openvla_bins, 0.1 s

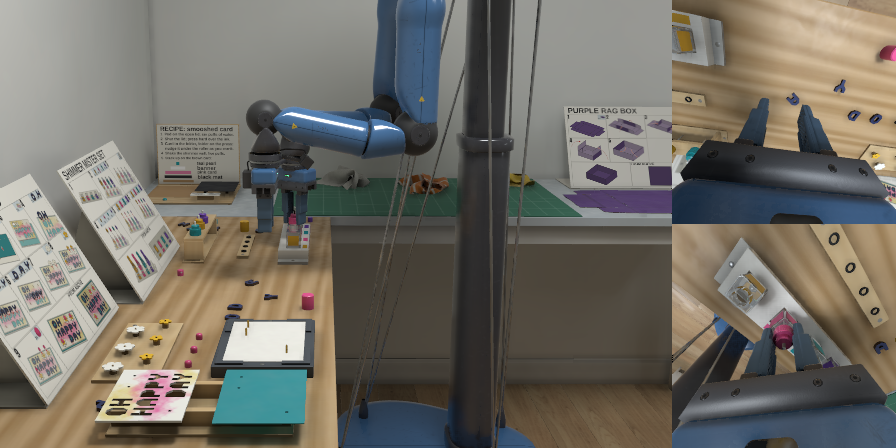R -100 -14 1989, -1 97 23, -85 -13 51, 26. L -149 -1 1748, -1 97 23, 0 23 -97, 40. Base. Camera 536, 1 -97 -23

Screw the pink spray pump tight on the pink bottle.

128 128 128 128 128 128 109 128 128 128 128 128 128 110 128 128 128
